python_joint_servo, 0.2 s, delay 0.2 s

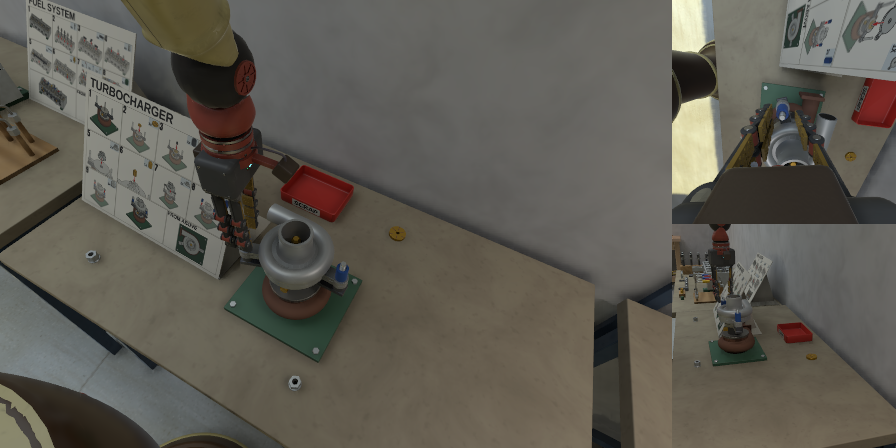R joints 23 9 49 96 1 25 -99, 462 -178 207, 0 0 -100, 97 -25 0, 36. Torso joints 412. Base. Camera 115 -308 672, 63 -4 -78, 5 -99 9
arm.servo_j([0.396, 0.164, 0.862, 1.678, 0.013, 0.435, -1.729])
arm.gripper.move(0.036)
torso.move(0.412)
base.move(0.000, 0.000, 0.000)

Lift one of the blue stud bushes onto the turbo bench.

arm.servo_j([0.395, 0.188, 0.880, 1.667, 0.009, 0.395, -1.725])
arm.gripper.move(0.000)
